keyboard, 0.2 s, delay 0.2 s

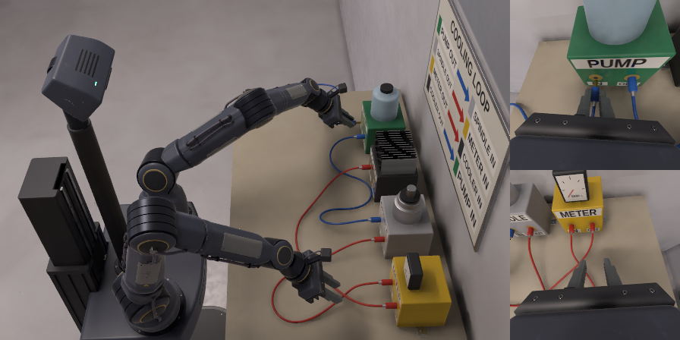R 118 1251 786, 64 76 2, 2 0 -100, 32. L 236 1328 1490, 68 72 15, 0 19 -98, 14. Base. Camera 1386, -5 72 69, 100 6 0

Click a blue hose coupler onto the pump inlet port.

L> d6 x14
